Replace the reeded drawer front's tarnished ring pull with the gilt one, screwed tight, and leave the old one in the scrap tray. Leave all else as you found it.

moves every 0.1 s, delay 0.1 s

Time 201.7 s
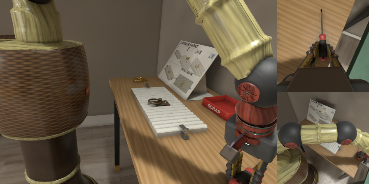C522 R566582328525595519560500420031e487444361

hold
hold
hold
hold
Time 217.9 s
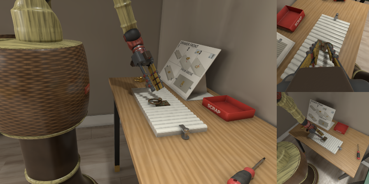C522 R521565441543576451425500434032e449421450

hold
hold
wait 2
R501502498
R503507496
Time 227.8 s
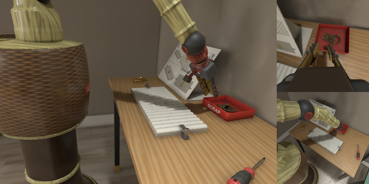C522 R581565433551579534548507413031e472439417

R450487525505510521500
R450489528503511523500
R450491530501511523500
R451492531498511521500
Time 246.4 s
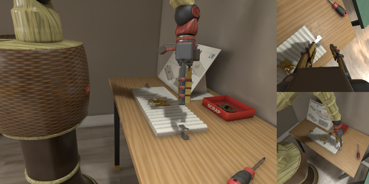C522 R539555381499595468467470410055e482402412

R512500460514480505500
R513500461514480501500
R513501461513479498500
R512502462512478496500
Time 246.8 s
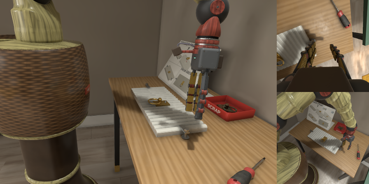C522 R544555364497599488497488401055e484405394

R512502464512478493500
R513502466511478490500
R512502466509478488500
R511503467507479487500
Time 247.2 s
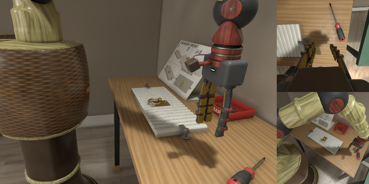C522 R550557347507600507529504404055e482411378

R512504468505480485500
R513507469503484486500
R513510469501489489500
R511511475500494493500
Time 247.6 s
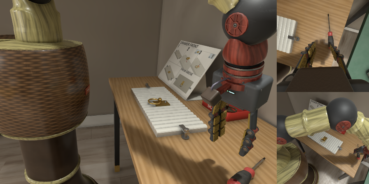C522 R556560332522596519555504417055e480420365

R508509483
R504505492
R501500498499500499500
hold
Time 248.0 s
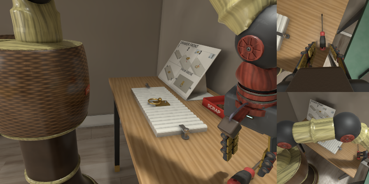C522 R560564323527594521560501420055e480429359

hold
hold
hold
R499499502
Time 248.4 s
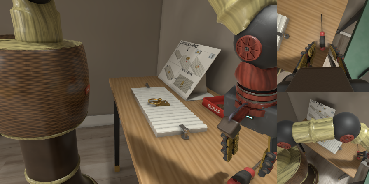C522 R560564323527594520560500420055e480429359

R499498504
R499498504
R499498502
hold
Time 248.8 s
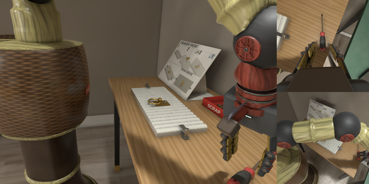C522 R560564324527594520560500420055e480428359

hold
R500503502
R501508503
R502516505
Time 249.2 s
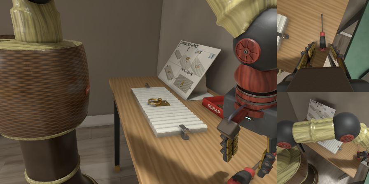C522 R560566324527594521560500420055e481429359

R504521506500501500500
R505525507
R506524507
R505519506
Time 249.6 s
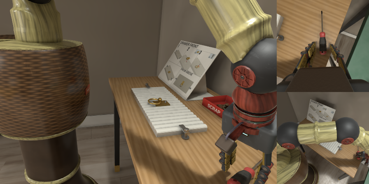C522 R562576326527594521559501420055e484436359

R503514505
R502507503
R500503502
R499500501
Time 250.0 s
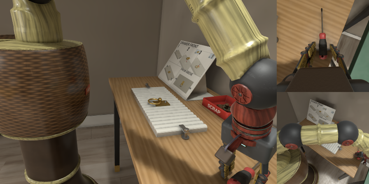C522 R564582328527594521559501420055e486442359

R499499501
hold
R499498501499500500460
R499498501499500500460
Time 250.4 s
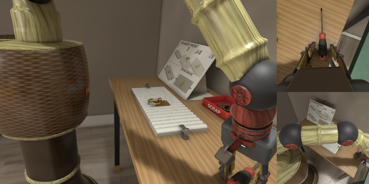C522 R564582327527594520559500419055e486443359

R499498501500500500460
hold
hold
R499497501500500499460
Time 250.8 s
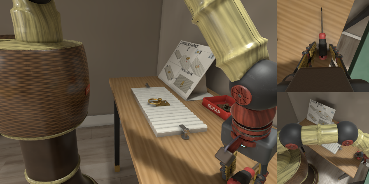C522 R564583327527594520559500420046e486443359

R499497501500500499460
R498498501500500500466
hold
hold
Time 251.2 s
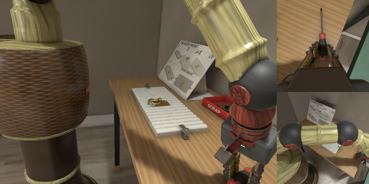C522 R564582327527594520559500419032e486443359

R499498502
hold
hold
R499498501
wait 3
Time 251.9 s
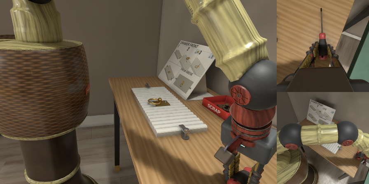C522 R564582328527594520559500420032e486443359

hold
R499497501
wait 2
R499492501
R499485501499499500500
R499472500496496500500
R499461499493492500500
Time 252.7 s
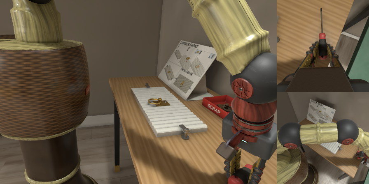C522 R564579328527594519560499420032e486440360

R498454500489486502500
R496455503486481503500
R496459507485478504500
R496464510485477505500
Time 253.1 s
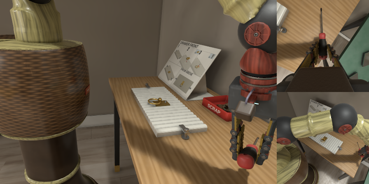C522 R563561328522597508577488437032e483425366

R496469514485477506500
R497472518485477506500
R498477521486477506500
R500481523487477507500
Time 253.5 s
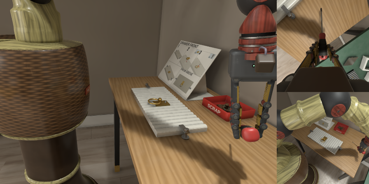C522 R562547335513599490595485474032e482411380

R501487526488476508500
R502492528488476507500
R502501528490478507500
R501507526492482506500
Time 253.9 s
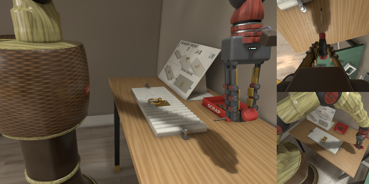C522 R563544345508597478600493507032e484408389

R500511519495488504500
R499511511497493502500
R498506505
hold
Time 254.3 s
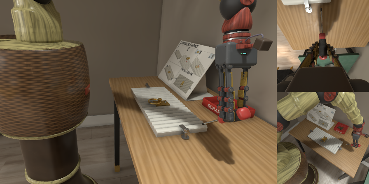C522 R563550352506596472597500523032e487410395

hold
hold
R499503501
R499509502
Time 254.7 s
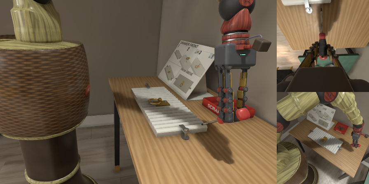C522 R563550352507596472597500523032e487410395

R498516504
R498518506
R496514508
R496505510
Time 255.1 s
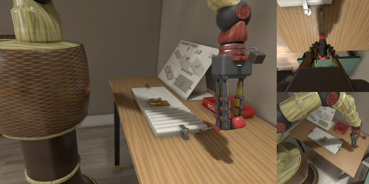C522 R563558353506596472597500523032e490414395

R495494514502500501500
R494486517504500501500
R494481521506500502500
R493480523508500503500
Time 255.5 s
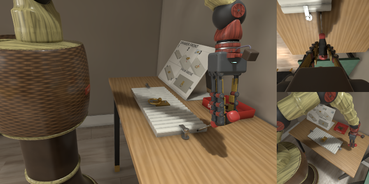C522 R562555359506597475597500523032e489412397

R494480525509500503500
R493482525509500502500
R493484526509500502500
R493486528509500502500
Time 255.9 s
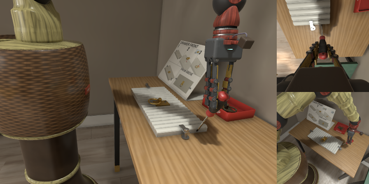C522 R559548370503599486597500523031e486405400

R492489529509500502500
R492491528508500502500
R493494523507500502500
R495496516505500501500
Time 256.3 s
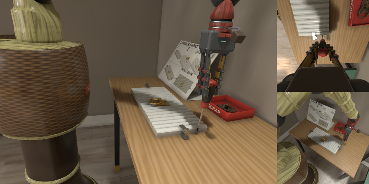C522 R557544381501600496597500523031e483401403

R497497508504500501500
Re507500498
R499498501
hold
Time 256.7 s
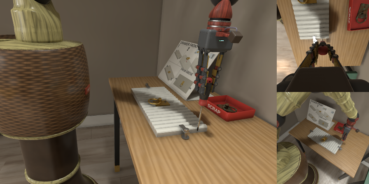C522 R556543384500600500597500523031e483400403

R498498501
R498495501
R498490502501499500500
R496482506501494500500
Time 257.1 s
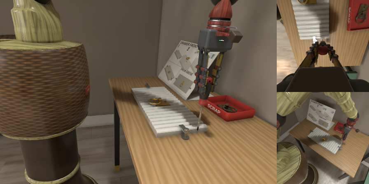C522 R556543385500600500597500523031e483400403

R493476513501489500500
R489471523501483500500
R485470532500477500500
R482474541500472500500
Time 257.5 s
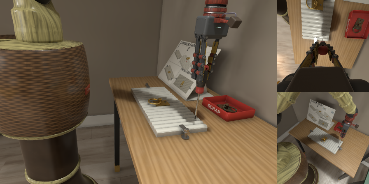C522 R553533392500600501591499542031e478393407

R479480547500470500500
R477486551501469501500
R477491552501469501500
R477497550501470500500
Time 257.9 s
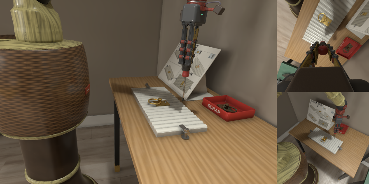C522 R544525413500600500563500578031e469385417

R478502547501471500500
R480506540501475500500
R485509531501481500500
R490511519501488500500
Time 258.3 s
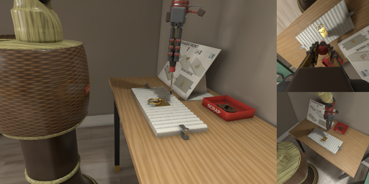C522 R535527432500600500527500596031e464381427

R494511509501493500500
R497510503
R499508500
R499505499
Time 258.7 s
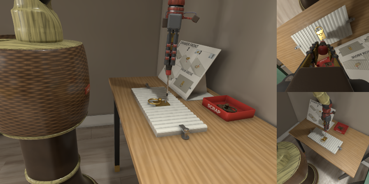C522 R534533436500600500518500598031e466383430

R499503499
R498502499
R499501499
hold
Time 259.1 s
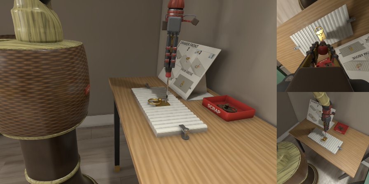C522 R533535436500600500518500598031e467384430

R499499499499500500500
hold
hold
hold
